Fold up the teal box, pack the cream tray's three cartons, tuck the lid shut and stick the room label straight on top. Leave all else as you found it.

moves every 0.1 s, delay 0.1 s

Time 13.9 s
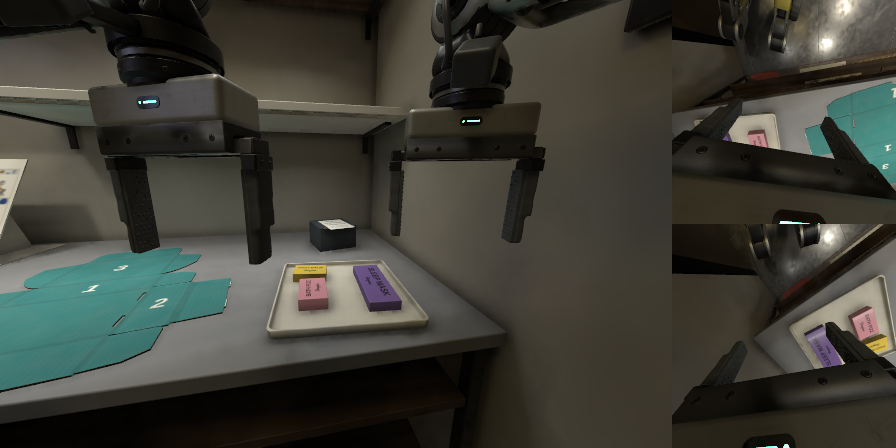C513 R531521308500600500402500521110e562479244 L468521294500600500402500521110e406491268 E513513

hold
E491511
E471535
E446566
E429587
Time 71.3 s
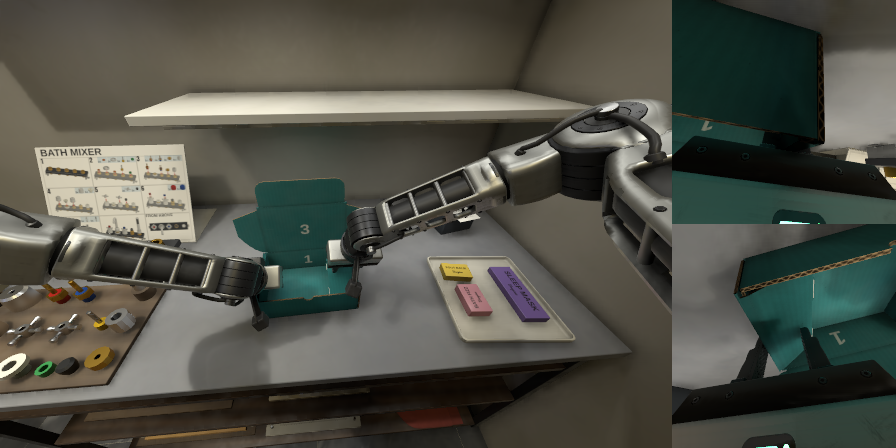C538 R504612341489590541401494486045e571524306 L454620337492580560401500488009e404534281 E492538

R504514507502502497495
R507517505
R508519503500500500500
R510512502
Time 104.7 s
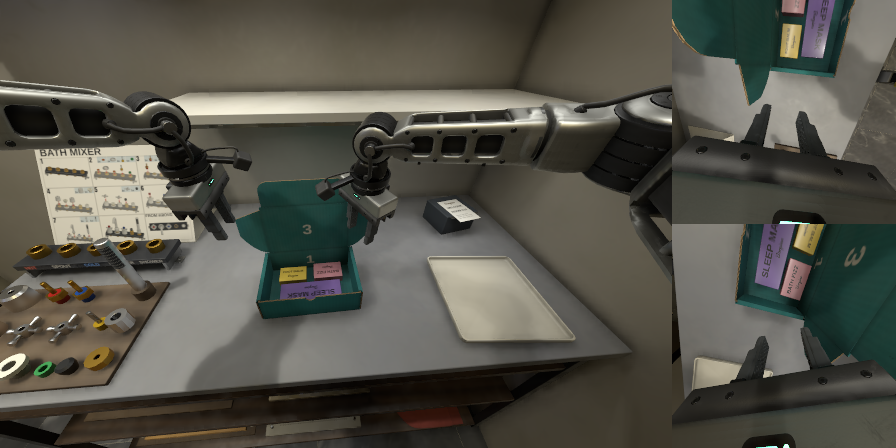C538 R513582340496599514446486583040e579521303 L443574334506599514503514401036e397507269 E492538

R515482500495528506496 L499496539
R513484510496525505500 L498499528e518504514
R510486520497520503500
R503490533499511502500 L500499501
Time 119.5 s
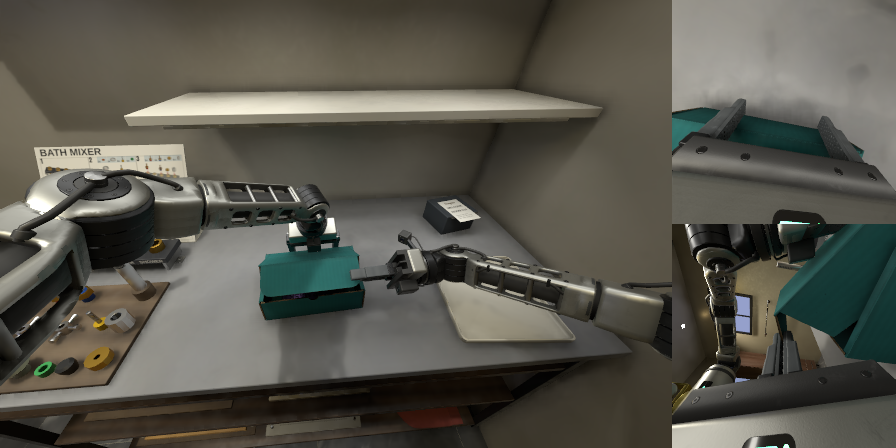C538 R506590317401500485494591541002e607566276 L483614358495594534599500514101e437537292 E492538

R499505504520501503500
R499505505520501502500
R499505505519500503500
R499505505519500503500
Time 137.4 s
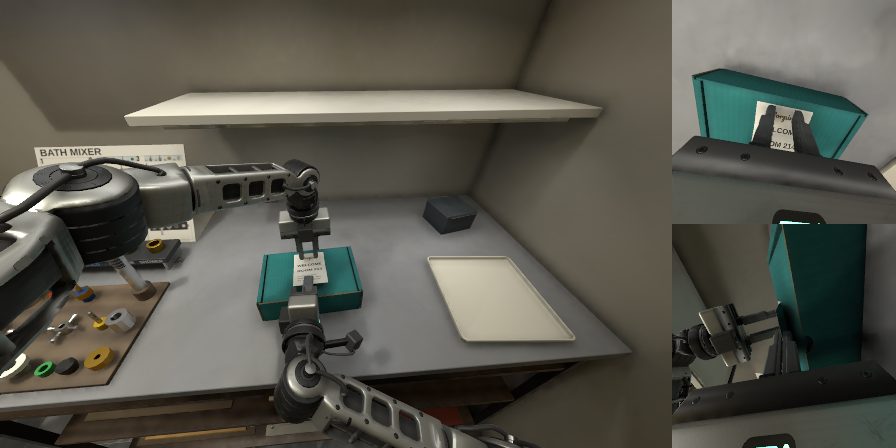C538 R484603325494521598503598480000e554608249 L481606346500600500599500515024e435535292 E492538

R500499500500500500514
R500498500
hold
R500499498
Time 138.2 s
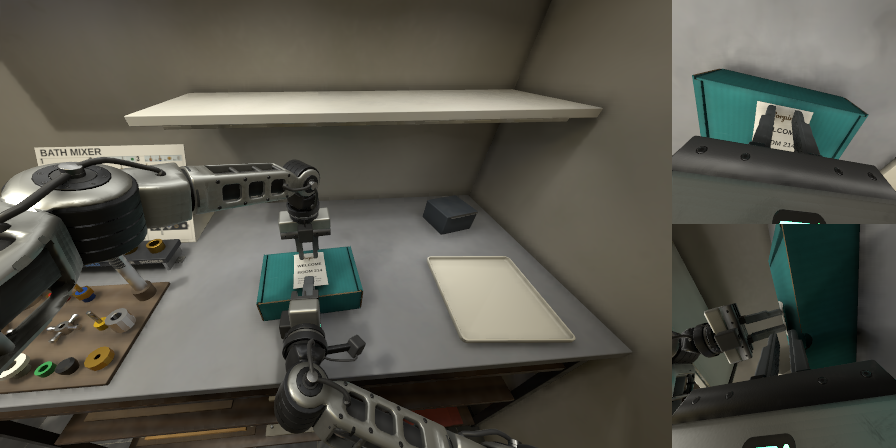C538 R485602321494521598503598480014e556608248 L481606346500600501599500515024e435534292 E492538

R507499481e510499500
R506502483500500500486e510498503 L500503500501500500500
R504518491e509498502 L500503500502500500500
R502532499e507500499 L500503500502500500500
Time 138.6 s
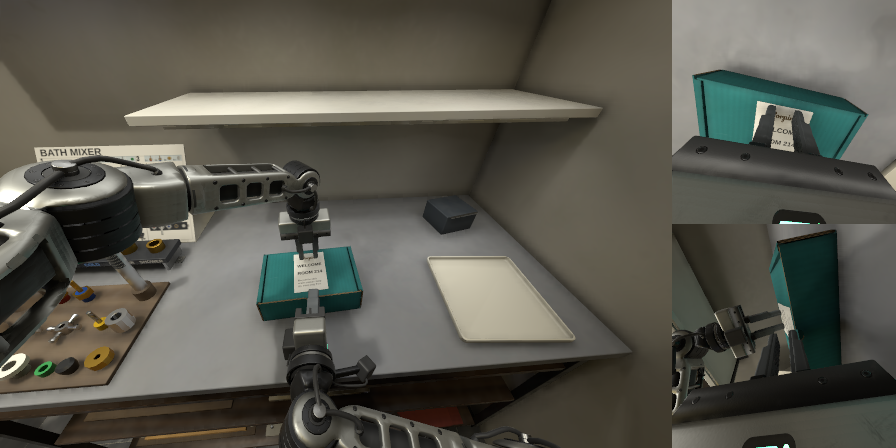C538 R488602313494521598503598480010e561607249 L481606346500600504599500515024e434534292 E492538

R500526505e502500500 L500503500502500500500
R499510508 L500503498502500500500
R498501507 L501504491
R499500503 L503504481
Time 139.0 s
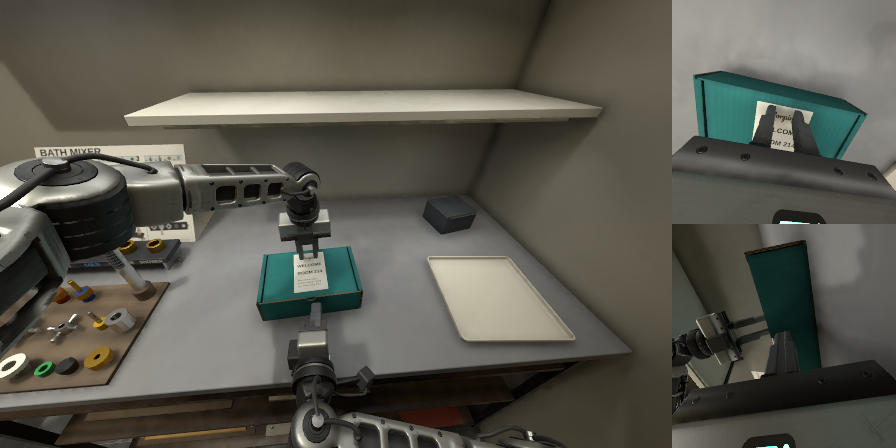C538 R488611314494520598503598480000e563607250 L481606346499600507599500515024e433533292 E492538

L504504476
L504504474
L504504474
L503504474
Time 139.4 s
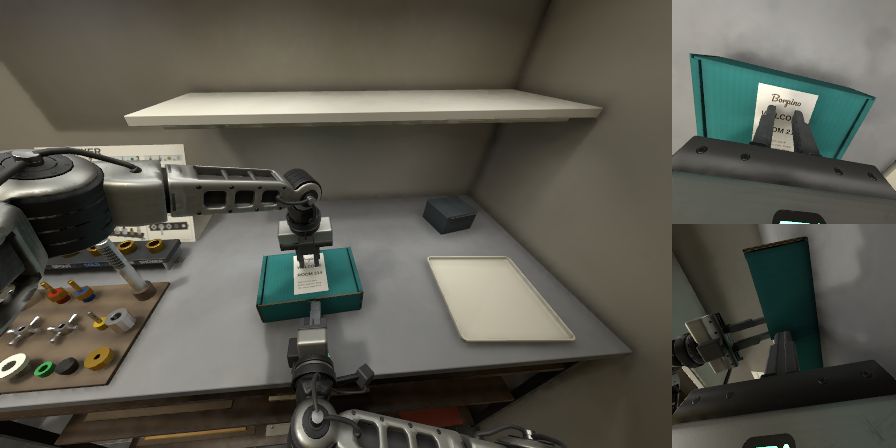C538 R488611314494520598503598480000e562607250 L482606338499600508599500515024e428531291 E492538

L503504474
L503504475
L504504475e495493498
L504504476e498494499
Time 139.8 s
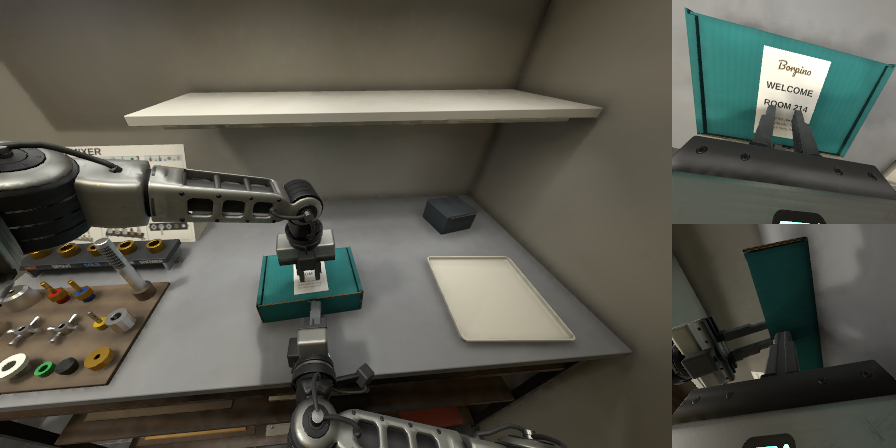C538 R488611314494521598503598480000e562607250 L484607328499600508599500515024e425529290 E492538

L502504484e497499499
hold
L500503497
hold
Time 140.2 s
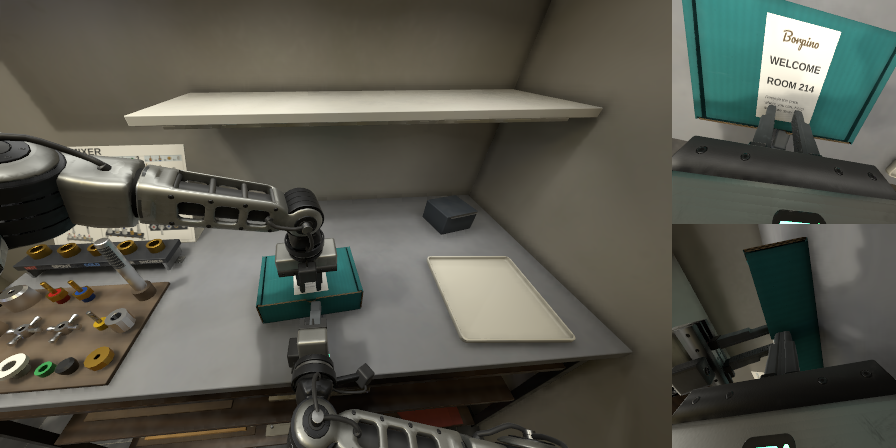C538 R488611314494520598503598480000e562607250 L485607322499600508599500515024e424527290 E492538

L500502498
L500496499
R502497501500500500512 L500487500
R512481500 L497472501
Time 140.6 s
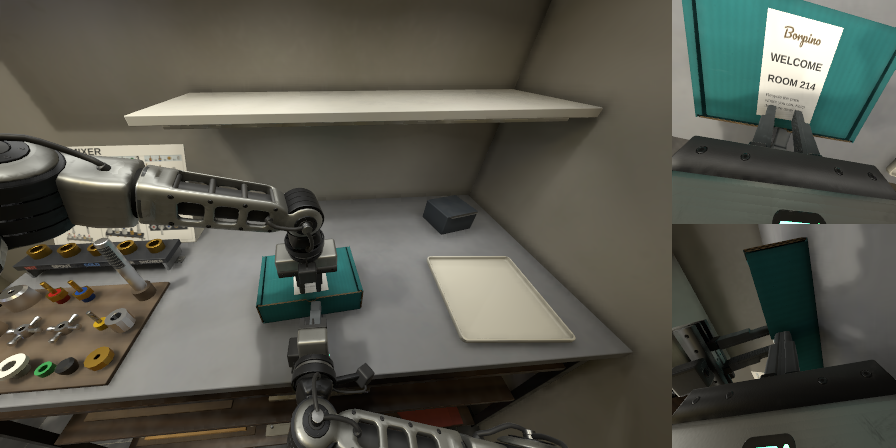C538 R488611315494520598503598480000e562607250 L485607321499600507599500515024e424526289 E492538

R524464499499500500513 L490462500501502501503
R532458500 L475467499503506502500
R535462504499500500503 L461480497504509502500
R539472512496499500500e534488510 L453489497505510503500
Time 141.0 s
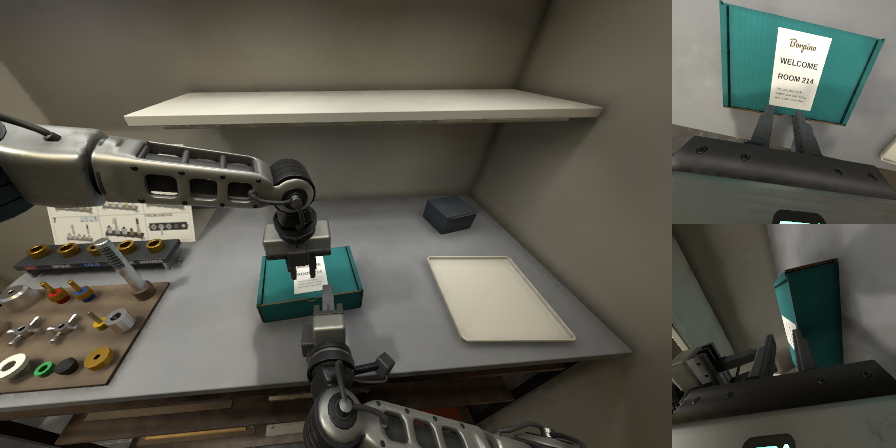C538 R497599315493521597503598479025e569606250 L480594321498600509599501511027e418519286 E492538

R544482519493498500500e542482513 L452491497505511503504
R547489522492497500500e548476512 L453491497505511504500
R547492523492497500506e550471509 L453490497505511504503
R546492524492497500500e550464507 L452490497505511503500
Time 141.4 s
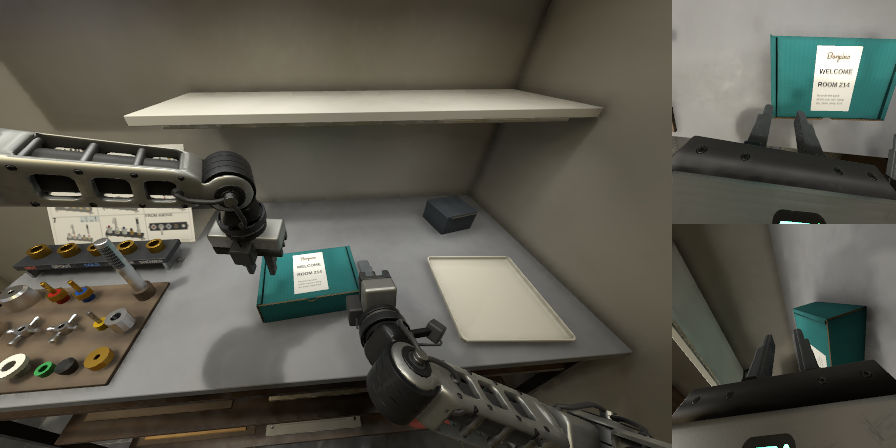C538 R515590321490530595504595470028e586598255 L460589320496598517600505495031e401516276 E492538

R546492524491497500500 L452491497505511503500
R546493523491497501500 L452491497505511503500
R544494521492497501500 L456492497505510503500e473502464
R528496513495499500500 L473495498503506502500
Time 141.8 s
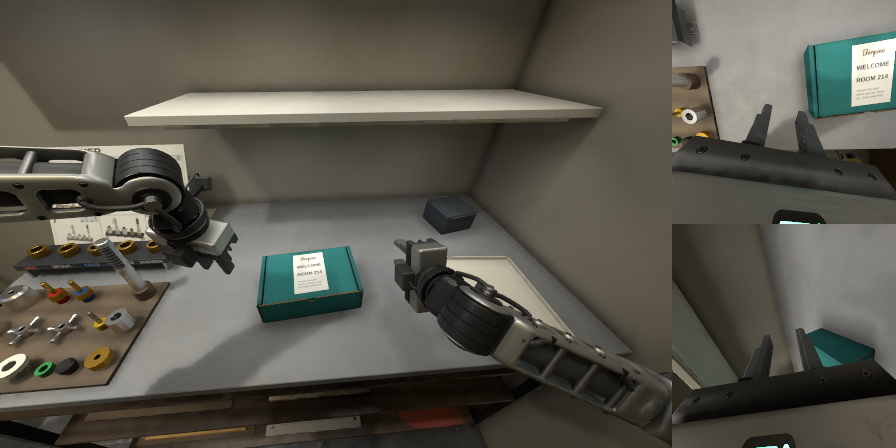C538 R535586332486541590505591459034e608581257 L439585318495597525597510480034e386516261 E492538

R510499505498500500503 L491498500501502501503
R501501501499500500500
hold
hold
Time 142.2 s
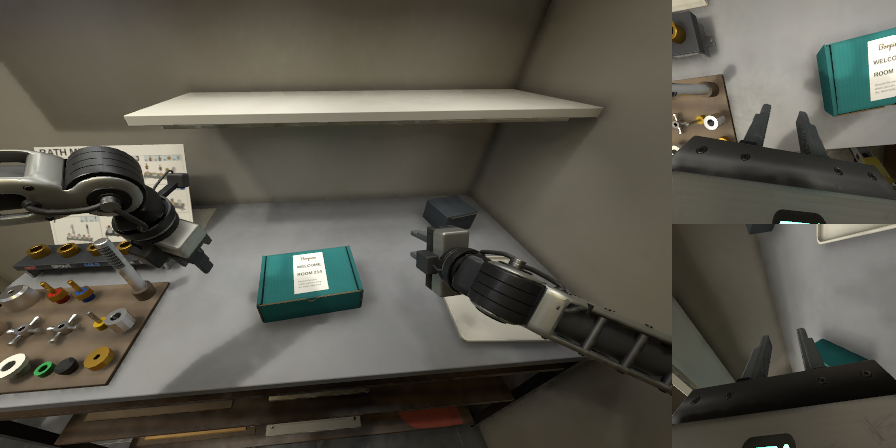C538 R542585335484545588505589455037e615572256 L432584318495596529596512474037e382516255 E492538

hold
hold
hold
hold
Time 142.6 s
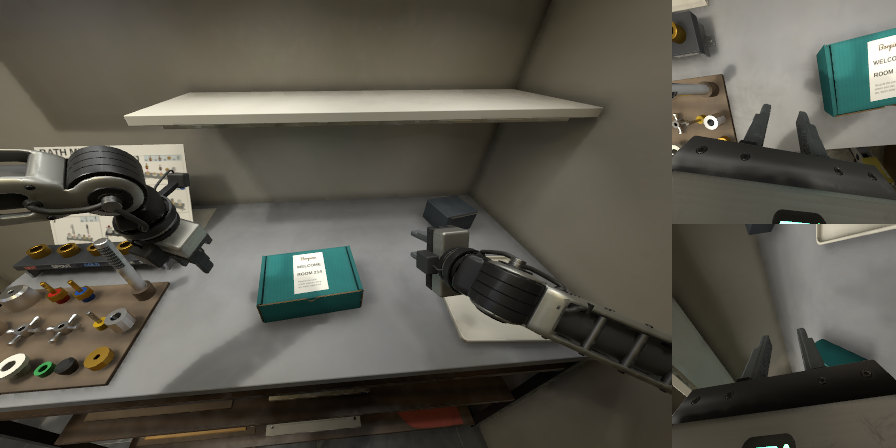C538 R542585335485545588506589455037e614572256 L432584318495596528596512475037e382516255 E492538

hold
hold
hold
hold
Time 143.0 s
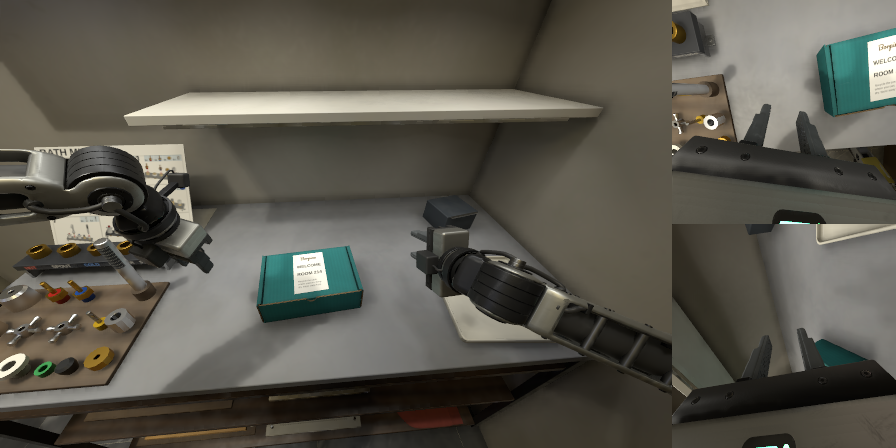C538 R542585335485545588506589455037e614572256 L432584318495596528596512475037e382516256 E492538

done
